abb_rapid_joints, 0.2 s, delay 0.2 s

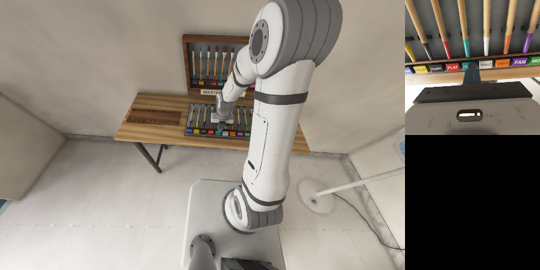R joints -13 22 129 0 29 14, 448 91 32, 0 0 -100, 0 -100 0, 0. Torso joints 448. Base. Camera -6 156 655, 55 4 -83, 8 -100 0
MoveAbsJ [-13.2,22.4,128.9,-0.1,28.8,13.5], vmax, fine, tool0;
g_MoveTo 0.0;
Set_torso [448.2];
Set_base [0.0,0.0,0.0];

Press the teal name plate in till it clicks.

MoveAbsJ [-14.2,24.5,128.7,0.2,26.9,14.2], vmax, fine, tool0;
Set_base [0.1,0.0,0.0];
